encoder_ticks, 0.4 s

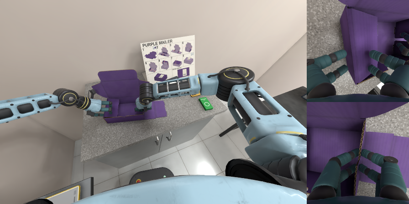R joints 85 22 -105 98 -116 63 -8, 497 -2 35, 33 14 -93, 8 -99 -12, 0, tips 19 -1 128, 19 12 126, -19 7 124, -19 -7 124. L joints 106 59 -129 106 -72 39 -63, 487 194 55, 18 -44 -88, -14 -90 41, 40, tips 19 28 112, 19 -28 113, -19 -29 113, -19 30 114. Torso joints 739. Base. Camera 127 -11 562, 60 -10 -79, -16 -99 0
3019,2298,851,3166,725,2760,1954,0,19,-1,128,19,12,126,-19,7,124,-19,-7,124,3254,2718,581,3256,1233,2488,1332,40,19,28,112,19,-28,113,-19,-29,113,-19,30,114,739,0,0,2048

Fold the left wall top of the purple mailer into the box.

3017,2297,850,3163,721,2758,1955,0,19,13,120,19,-4,118,-19,-6,116,-19,7,116,3247,2631,577,3341,795,2578,1776,41,19,29,112,19,-29,113,-19,-29,113,-19,31,114,740,0,0,2048
